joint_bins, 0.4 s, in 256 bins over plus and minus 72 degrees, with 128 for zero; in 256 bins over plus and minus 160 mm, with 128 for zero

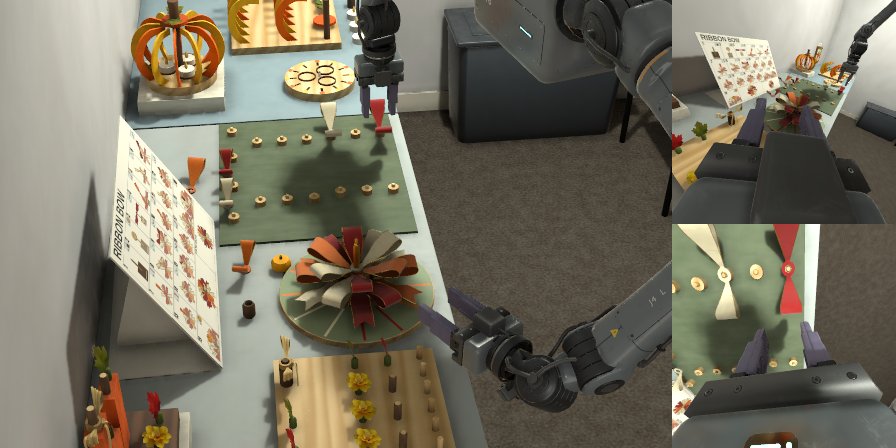R joints 65 103 -126 127 -34 -27 17, 127 -449 113, 0 0 -100, -99 15 0, 46. L joints -5 77 -55 99 17 59 44, 316 284 221, 33 -95 -1, -95 -33 -1, 49. Torso joints 735. Base. Camera 838 1339 1255, -26 -76 -60, -94 34 -2

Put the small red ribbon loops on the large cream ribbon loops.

118 131 129 120 139 136 125 125 128 128 128 128 128 128 128 133 129 128 128 128
